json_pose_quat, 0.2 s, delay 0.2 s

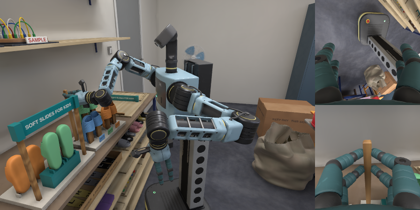R 603 -50 285, 81 -57 -8, -58 -82 0, 8, tips 18 -12 131, 19 12 130, -19 13 130, -19 -12 130. L 243 414 137, -13 -37 -92, 6 -93 36, 112, tips 19 66 131, 19 -66 131, -19 -66 131, -19 66 131. Base. Camera 399 956 594, -25 -90 -37, -96 27 -2
{"right": {"position": [0.603, -0.050, 0.285], "rotation": [0.204, 0.700, -0.223, 0.647], "gripper": 0.008, "thumb": [0.018, -0.012, 0.131], "index": [0.019, 0.012, 0.130], "middle": [-0.019, 0.013, 0.130], "ring": [-0.019, -0.012, 0.130]}, "left": {"position": [0.243, 0.414, 0.137], "rotation": [0.186, 0.980, 0.019, -0.073], "gripper": 0.112, "thumb": [0.019, 0.066, 0.131], "index": [0.019, -0.066, 0.131], "middle": [-0.019, -0.066, 0.131], "ring": [-0.019, 0.066, 0.131]}, "base": [0.000, 0.000, 0.000]}

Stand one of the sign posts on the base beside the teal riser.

{"right": {"position": [0.602, -0.051, 0.280], "rotation": [0.204, 0.700, -0.224, 0.647], "gripper": 0.000, "thumb": [0.018, -0.002, 0.126], "index": [0.020, -0.005, 0.122], "middle": [-0.018, -0.006, 0.122], "ring": [-0.018, 0.006, 0.122]}, "left": {"position": [0.242, 0.414, 0.137]}}
